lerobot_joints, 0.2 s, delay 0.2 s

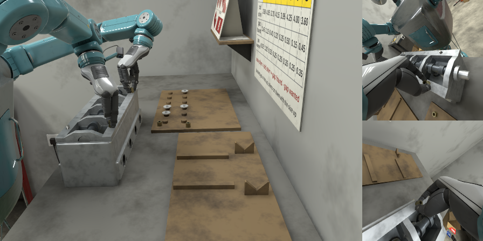R joints 142 1 -111 96 112 -103 152, 455 -52 149, 0 0 -100, 33 -94 0, 3, tips 14 34 124, 16 59 125, 7 45 63. L joints 117 44 -93 77 136 -101 -91, 496 232 149, 0 -1 -100, 66 75 0, 3, tips 16 -34 124, 16 -58 126, 7 -45 62. Torso joints 205. Base. Camera 552 -779 430, 10 92 -38, 99 -12 -4
{"right_j1.pos": 141.6, "right_j2.pos": 1.1, "right_j3.pos": -111.5, "right_j4.pos": 96.5, "right_j5.pos": 112.1, "right_j6.pos": -102.8, "right_j7.pos": 152.4, "right_grip.pos": 3, "right_thumb_x.pos": 14.4, "right_thumb_y.pos": 34.4, "right_thumb_z.pos": 123.8, "right_index_x.pos": 16.0, "right_index_y.pos": 59.3, "right_index_z.pos": 124.9, "right_middle_x.pos": 6.6, "right_middle_y.pos": 45.0, "right_middle_z.pos": 62.9, "left_j1.pos": 116.9, "left_j2.pos": 44.0, "left_j3.pos": -93.2, "left_j4.pos": 76.9, "left_j5.pos": 136.1, "left_j6.pos": -101.3, "left_j7.pos": -91.2, "left_grip.pos": 3, "left_thumb_x.pos": 16.1, "left_thumb_y.pos": -33.7, "left_thumb_z.pos": 124.1, "left_index_x.pos": 15.7, "left_index_y.pos": -58.3, "left_index_z.pos": 125.8, "left_middle_x.pos": 6.7, "left_middle_y.pos": -45.1, "left_middle_z.pos": 62.4, "t1.pos": 204.7, "forward.pos": 0.0, "left.pos": 0.0, "turn_left.pos": 0.0}

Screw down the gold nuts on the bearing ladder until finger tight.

{"right_j1.pos": 142.4, "right_j2.pos": -1.3, "right_j3.pos": -113.8, "right_j4.pos": 92.2, "right_j5.pos": 116.9, "right_j6.pos": -103.7, "right_j7.pos": 156.4, "right_grip.pos": 7, "right_thumb_x.pos": 14.0, "right_thumb_y.pos": 30.4, "right_thumb_z.pos": 123.9, "right_index_x.pos": 15.9, "right_index_y.pos": 62.2, "right_index_z.pos": 124.4, "right_middle_x.pos": 6.6, "right_middle_y.pos": 43.6, "right_middle_z.pos": 62.9, "left_j1.pos": 116.6, "left_j2.pos": 41.2, "left_j3.pos": -92.8, "left_j4.pos": 74.2, "left_j5.pos": 135.5, "left_j6.pos": -106.1, "left_j7.pos": -97.2, "left_grip.pos": 8, "left_thumb_x.pos": 15.7, "left_thumb_y.pos": -30.4, "left_thumb_z.pos": 124.3, "left_index_x.pos": 15.5, "left_index_y.pos": -62.1, "left_index_z.pos": 126.0, "left_middle_x.pos": 6.7, "left_middle_y.pos": -45.1, "left_middle_z.pos": 62.3, "t1.pos": 203.6, "forward.pos": 0.0, "left.pos": 0.0, "turn_left.pos": 0.0}
